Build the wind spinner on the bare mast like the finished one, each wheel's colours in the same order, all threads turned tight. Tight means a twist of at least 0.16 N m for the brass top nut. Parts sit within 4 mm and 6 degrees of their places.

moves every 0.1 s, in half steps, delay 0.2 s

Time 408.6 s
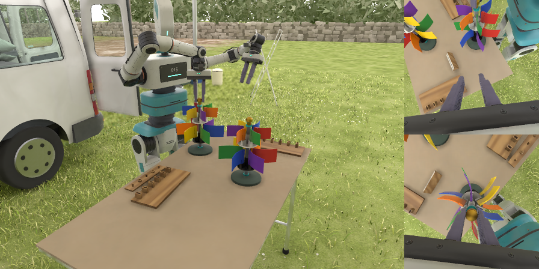C522 R492605643500600500401500485037e435523596 L560588685468591472433500574038e550558765

R498500500500398500500
R500500500500398500500
R500500500500398500500
R500500500500398500500
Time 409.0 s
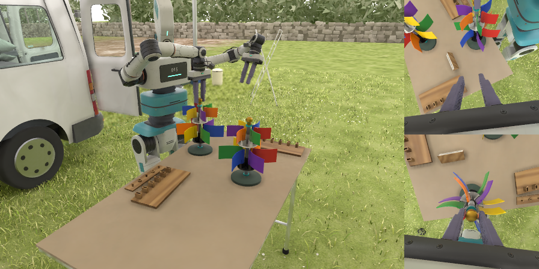C522 R492605643500600500441500419037e438531591 L560588685468591472433500574038e550558765

R500500500500398500500
R500500500500400500500e508522493
R500500500500400500500
R500500500500398500500
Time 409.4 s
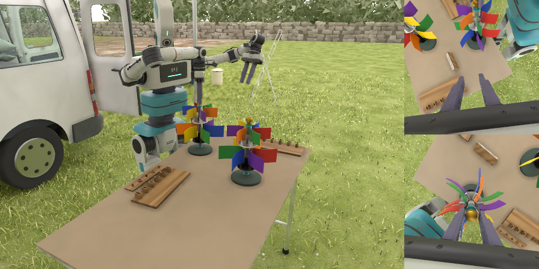C522 R492605643500600500505500400037e439536589 L560588685468591472433500574038e550558765

R500502502500398500500
R500502500500398500500
R500500500500398500500
R500500500500398500500
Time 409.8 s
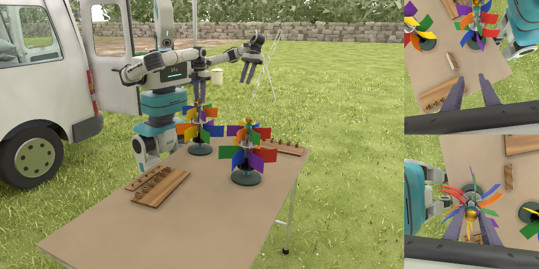C522 R492605643500600500580500440037e442543587 L560588685468591472433500574038e550558765

R500500500500398500500
R500500500500398500500e506516500
R500500500500398500500
R500500500500398500500
